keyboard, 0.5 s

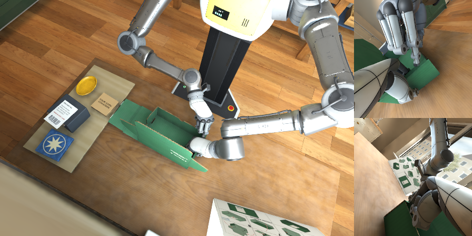R 184 900 398, -4 82 -56, 44 -49 -75, 0, tips 22 48 87, 17 60 137, 6 47 80, -10 44 71. L 163 962 334, -4 100 -8, 86 0 -51, 5, tips 17 -41 132, 24 -62 134, 7 -62 133, -11 -61 131. Base. Camera 989, 8 88 46, 100 -9 0

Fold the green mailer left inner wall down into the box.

R> a1 f1 s1 index 0 -4 -2 L> z2 thumb 7 16 5 index 1 -9 2 middle 0 -4 1 ring 0 -3 1
